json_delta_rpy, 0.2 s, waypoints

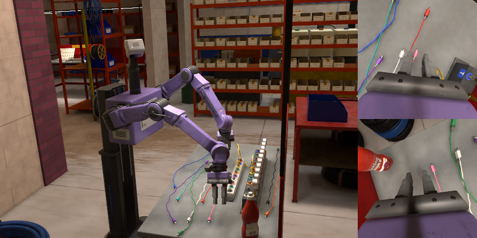R 672 -396 90, 15 -46 -87, -99 -3 -16, 27. L 502 221 82, -11 43 -89, 92 38 7, 27. Base. Camera 1113 -1666 859, -42 86 -29, 91 42 -5

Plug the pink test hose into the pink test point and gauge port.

{"right": {"position": {"x": -37.8, "y": -15.5, "z": -33.3}, "rotation": {"roll": -11.6, "pitch": 7.6, "yaw": 8.0}}, "left": {"position": {"x": -0.2, "y": 5.8, "z": -26.6}, "rotation": {"roll": 10.6, "pitch": 8.3, "yaw": -8.3}}}
